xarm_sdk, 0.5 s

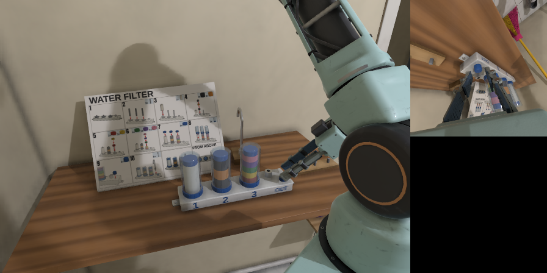R 298 -232 930, 56 31 -77, -48 87 0, 38. Base. Camera 0 336 1367, 67 -58 -47, -68 -74 -5
arm.set_servo_cartesian([297.7, -232.5, 929.5, -179.7, 39.6, -150.8])
arm.set_gripper_position(233)
base.move(0.0, 0.0, 0.0)

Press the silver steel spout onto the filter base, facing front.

arm.set_servo_cartesian([328.3, -224.7, 997.1, -179.6, 25.1, -141.0])
arm.set_gripper_position(183)
base.move(-0.1, -0.1, 0.0)
